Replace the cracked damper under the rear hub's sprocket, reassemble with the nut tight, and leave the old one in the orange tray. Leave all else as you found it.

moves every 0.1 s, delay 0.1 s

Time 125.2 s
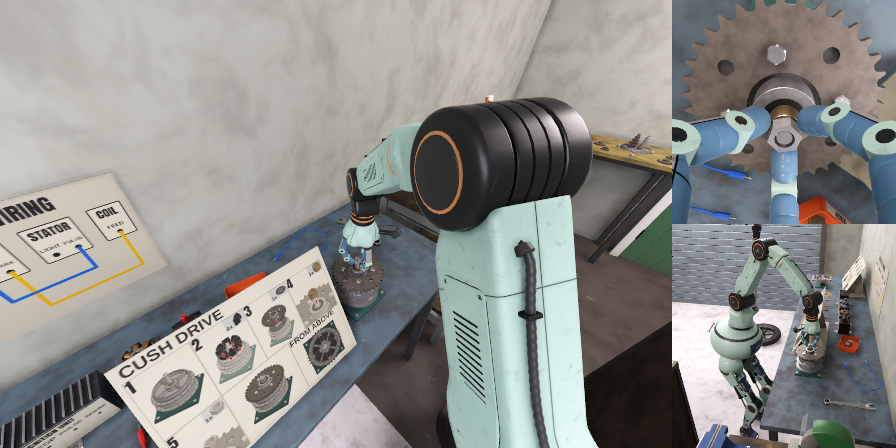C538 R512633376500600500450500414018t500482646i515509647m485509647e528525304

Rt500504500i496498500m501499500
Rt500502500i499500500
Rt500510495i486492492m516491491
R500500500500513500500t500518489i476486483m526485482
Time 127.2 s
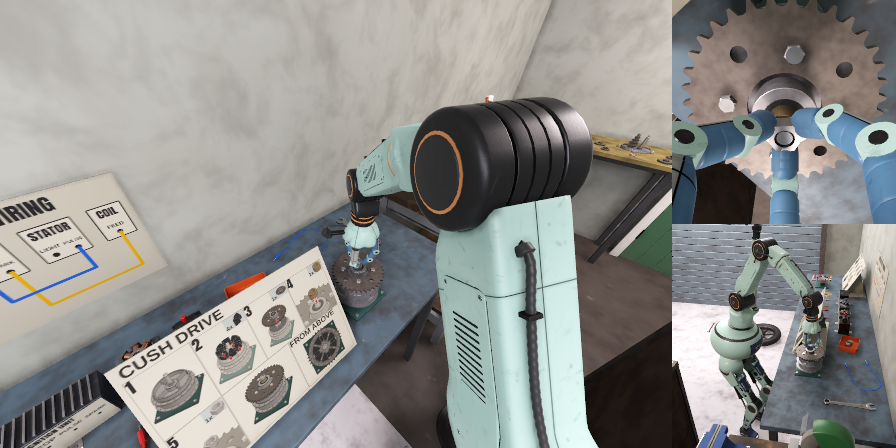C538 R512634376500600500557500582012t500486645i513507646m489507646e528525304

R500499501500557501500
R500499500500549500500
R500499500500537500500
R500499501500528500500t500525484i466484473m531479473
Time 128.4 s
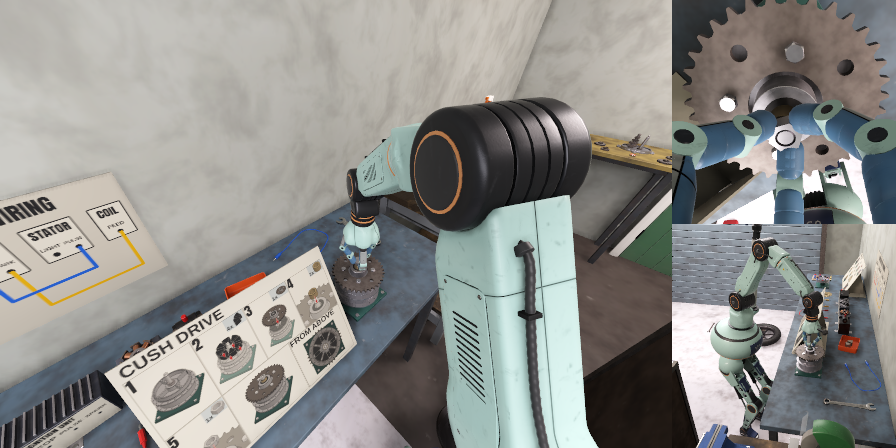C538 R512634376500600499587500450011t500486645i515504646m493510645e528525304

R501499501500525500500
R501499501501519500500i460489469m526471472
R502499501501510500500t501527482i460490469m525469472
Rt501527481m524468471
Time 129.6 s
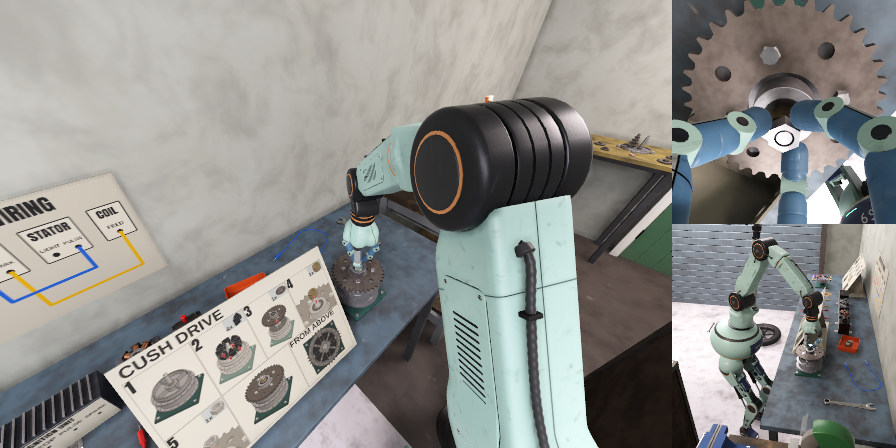C538 R512634376500600500570500428021t500481646i519505646m489515646e528525304

Rt500493500i503507500m488500500
Rt500498501m493498501
R500497500i500503501m498498501
R500490500t500501500
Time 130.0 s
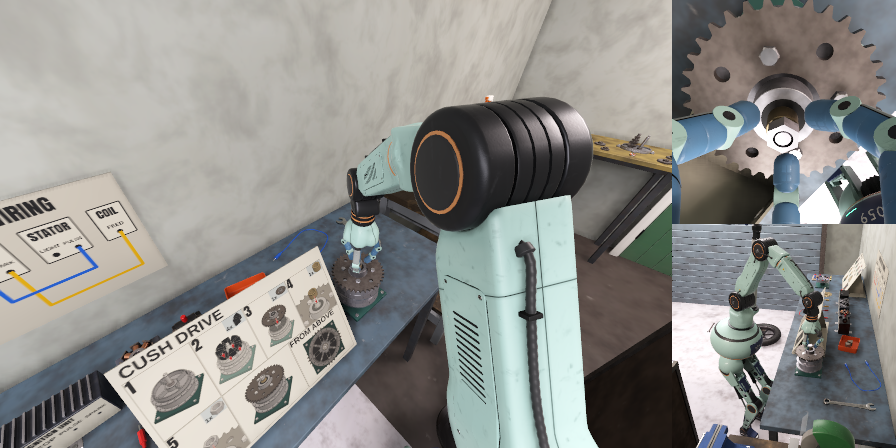C538 R512633376500600500570500429034t500475647i522511646m478514646e528525303

R500482499t500490499i509506500m491504500
R500475498t500482500i515509500m484508500
R502471493t500484500
R504469483
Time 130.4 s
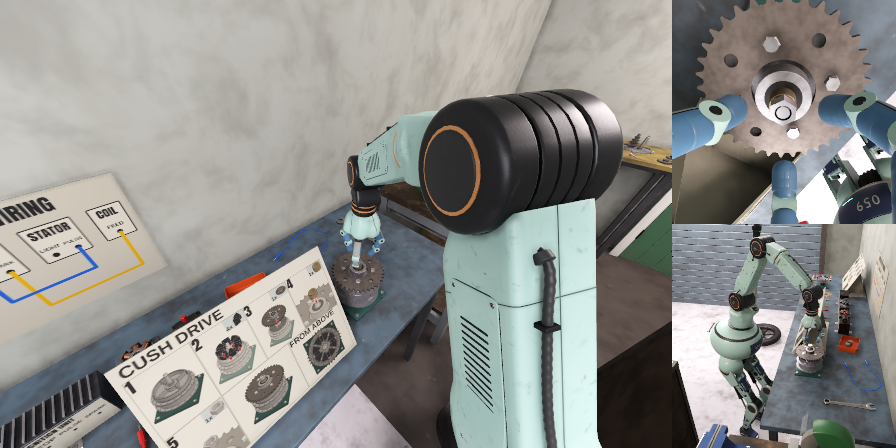C538 R512624376500600500570500429057t500462647i531518647m468518647e529523300

R506470477
R505478480
R503486487i501501500
R501495495
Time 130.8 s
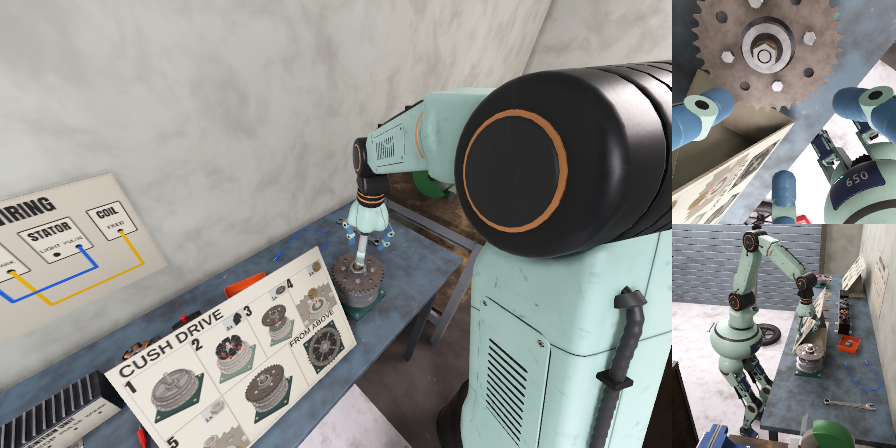C538 R514613367500600500570500429069t500457647i537521647m463522647e532517288

hold
hold
hold
hold
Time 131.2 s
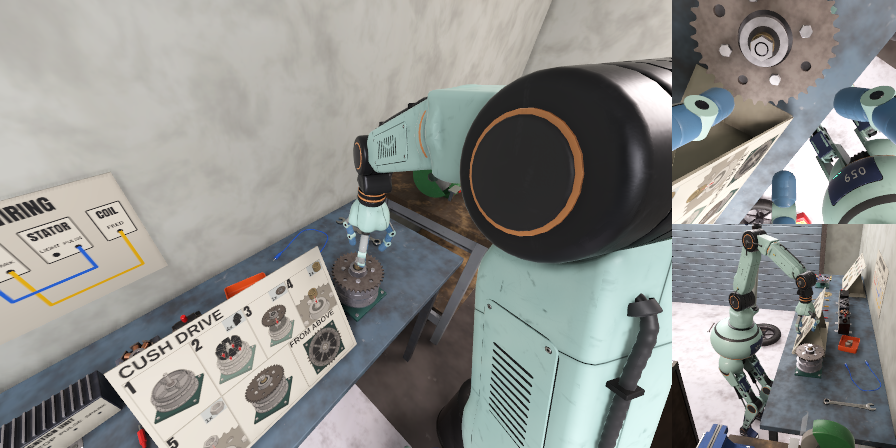C538 R514612366500600500570500429069t500457647i537521647m463522647e532517287

hold
hold
hold
hold
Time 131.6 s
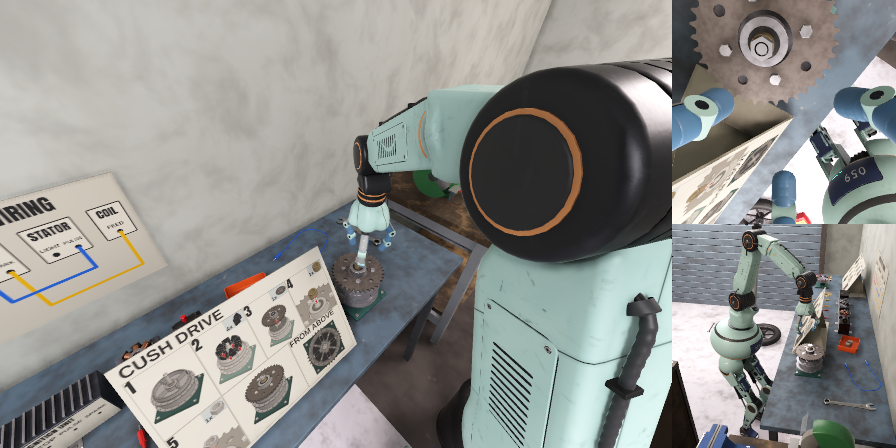C538 R514612367500600500570500429070t500457647i537521647m463522647e532517287

hold
hold
hold
hold
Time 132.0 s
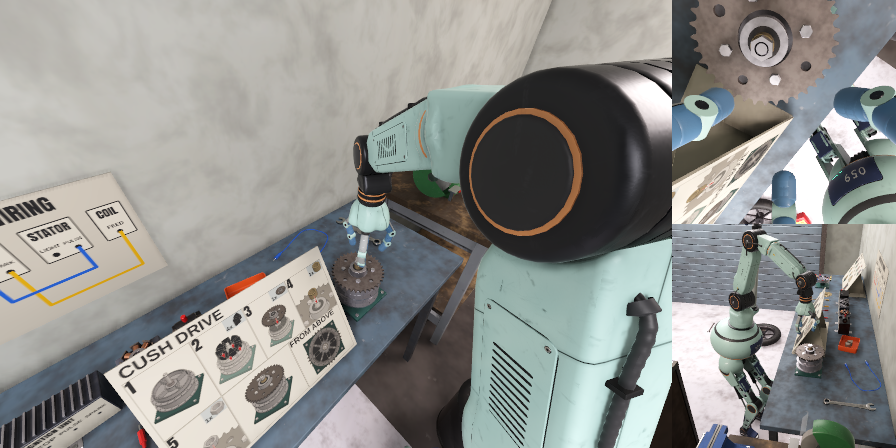C538 R514612367500600500570500429070t500457647i537521647m463522647e532517287

done
